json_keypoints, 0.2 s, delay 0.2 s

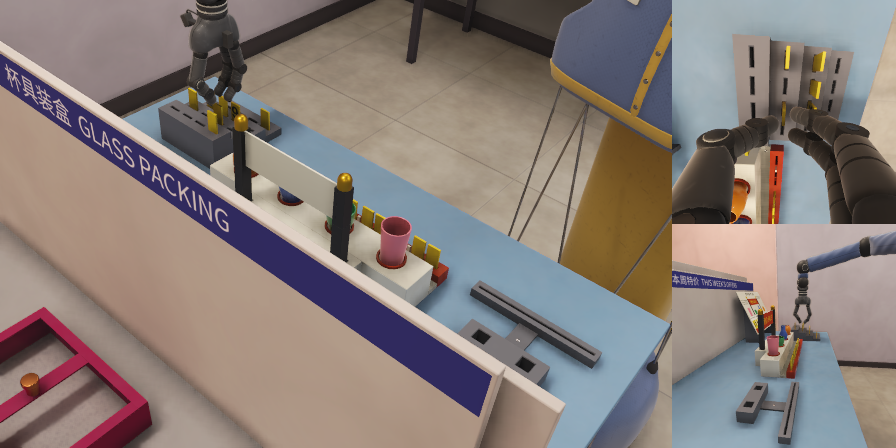R 749 -546 134, 0 0 -100, -97 -26 0, 13, tips 0 -18 177, 15 17 178, -15 17 178. Base. Camera 1329 681 942, -45 -61 -65, -83 56 6
{"arm": {"points": [749.9, -546.4, 254.0, 765.1, -542.2, 133.9, 733.7, -550.6, 134.0], "thumb": [0.0, -18.3, 176.6], "index": [15.2, 16.9, 178.0], "middle": [-15.2, 16.6, 178.0]}, "base": [0.0, 0.0, 0.000]}

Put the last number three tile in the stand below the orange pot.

{"arm": {"points": [750.4, -546.3, 238.4, 766.1, -543.0, 118.3, 734.5, -551.4, 118.4], "thumb": [0.0, -17.7, 176.5], "index": [15.2, 17.0, 178.0], "middle": [-15.2, 16.5, 177.9]}}
